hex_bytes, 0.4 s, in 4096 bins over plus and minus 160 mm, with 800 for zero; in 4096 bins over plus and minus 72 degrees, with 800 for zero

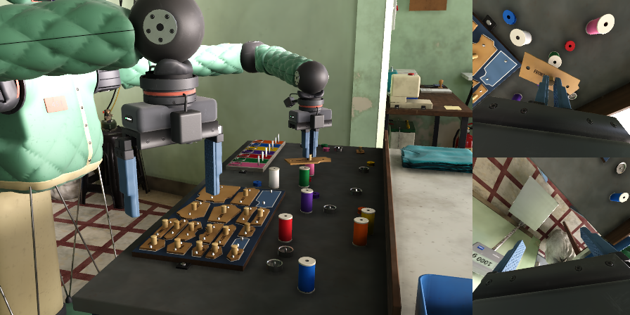R -81 209 577, 0 100 0, 78 0 63, 110. L 200 343 1281, 0 100 0, 92 0 39, 11. Camera 1250, 0 27 96, 100 1 0

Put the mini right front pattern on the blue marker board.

8007FD80080080080000F7265C88017FD806BB0FF6
